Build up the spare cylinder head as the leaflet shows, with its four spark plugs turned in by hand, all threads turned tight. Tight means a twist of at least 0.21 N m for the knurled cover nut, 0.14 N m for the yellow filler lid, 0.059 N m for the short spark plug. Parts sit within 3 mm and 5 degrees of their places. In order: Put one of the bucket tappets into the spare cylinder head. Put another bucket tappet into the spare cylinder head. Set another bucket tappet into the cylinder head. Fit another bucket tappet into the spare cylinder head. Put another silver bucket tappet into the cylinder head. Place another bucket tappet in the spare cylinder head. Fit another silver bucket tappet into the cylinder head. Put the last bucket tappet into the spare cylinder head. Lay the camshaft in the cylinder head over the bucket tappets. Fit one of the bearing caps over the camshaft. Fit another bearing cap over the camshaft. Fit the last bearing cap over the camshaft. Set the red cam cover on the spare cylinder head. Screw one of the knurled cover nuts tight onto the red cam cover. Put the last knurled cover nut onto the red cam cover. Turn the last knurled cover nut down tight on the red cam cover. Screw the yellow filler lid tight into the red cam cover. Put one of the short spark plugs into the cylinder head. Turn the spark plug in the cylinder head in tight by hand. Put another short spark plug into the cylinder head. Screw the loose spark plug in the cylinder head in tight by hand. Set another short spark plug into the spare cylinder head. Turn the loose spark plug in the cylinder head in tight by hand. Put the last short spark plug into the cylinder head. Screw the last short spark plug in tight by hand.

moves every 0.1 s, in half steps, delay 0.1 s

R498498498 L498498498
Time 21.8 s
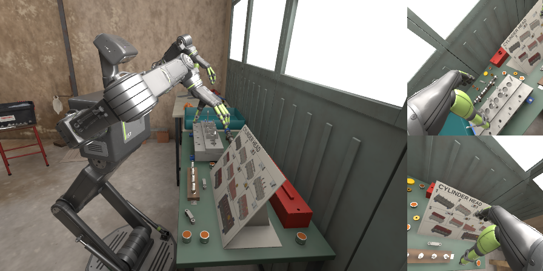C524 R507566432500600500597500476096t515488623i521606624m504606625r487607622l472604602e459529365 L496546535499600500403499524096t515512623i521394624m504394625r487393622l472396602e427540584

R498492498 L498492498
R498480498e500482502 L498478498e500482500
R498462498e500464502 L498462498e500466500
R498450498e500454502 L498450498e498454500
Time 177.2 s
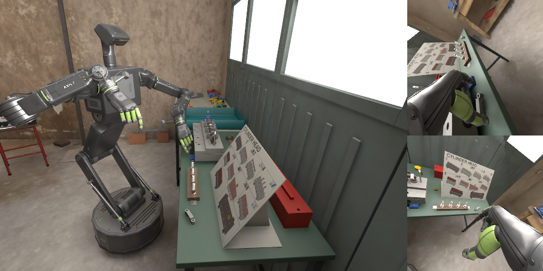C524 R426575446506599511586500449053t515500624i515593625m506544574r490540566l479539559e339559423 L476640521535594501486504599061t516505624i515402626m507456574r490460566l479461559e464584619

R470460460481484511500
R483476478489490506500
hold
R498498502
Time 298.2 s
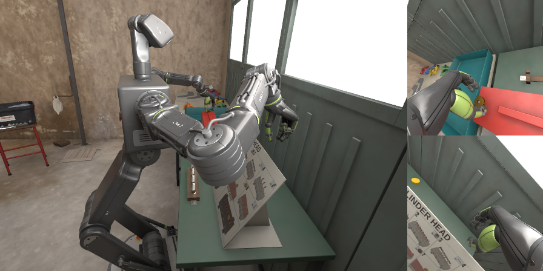C524 R561569408500600500594500534025t515527624i524567626m506567625r490540566l479539560e506546335 L509602593500600500429500429044t520485625i524426625m506426625r490459566l478461559e415548583

L510498527t494494499
L522498521t497492499
L527498510t500491499
L530496497t503491499e529484501
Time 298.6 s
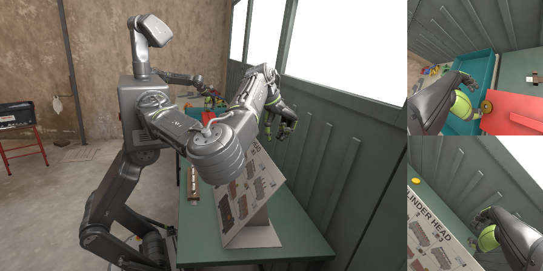C524 R561568408500600500594500534025t515527624i524567626m506567625r490540566l479539560e506546335 L511602599500600500430500429044t509485624i524426625m506426625r490459566l478461559e416548584

L529496484t506492499
L523496475t509494500
L511498468t510499501
L498498466t509503501
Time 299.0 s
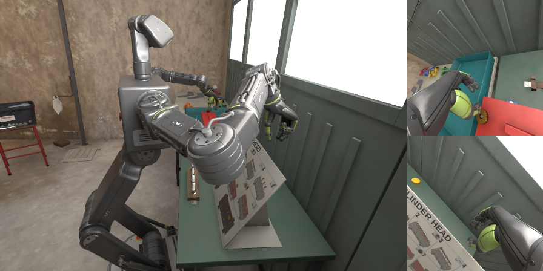C524 R561568409500600500594500534025t515527624i524567626m506567625r490540566l479539560e506546335 L516602597500600501429500429032t511473623i524426625m506426625r490459566l478461559e421545584

L487500470t506506501
L477498481t501506501
L473498490t498505501
L474498501t497503501
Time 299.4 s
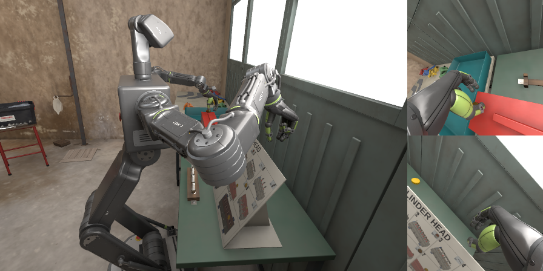C524 R561569408500600500594500534025t515527624i524567626m506567625r490540566l479539560e506547335 L514602592500600501429500429036t519478624i524426625m506426625r490459566l478461559e420546584

L476500512t496502500
L479498522t496501500
L487498528t495499499
L499498532t495496499
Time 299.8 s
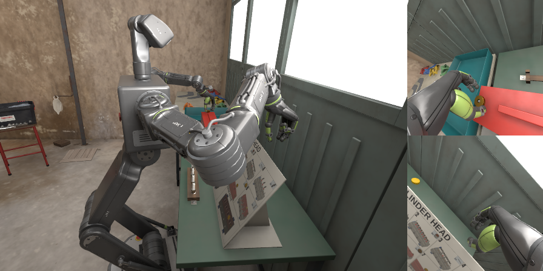C524 R561569408500600500594500534025t515527624i524567626m506567625r490540566l479539560e506546335 L509602594500600500429500429044t517485625i524426625m506426625r490459566l478461559e415548583

L511498526t497494499
L521498518t499492499
L527498507t502494500
L531496495t504493500
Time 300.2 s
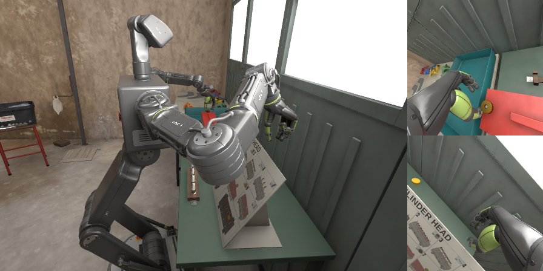C524 R561568409500600500594500534025t515527624i524567626m506567625r490540566l479539560e506546335 L511602600500600500429500429041t509482624i524426625m506426625r490459566l478461559e416547584

L527496483t505496500
L522496474t508498501
L508500466t508502501
L492500454t507505501
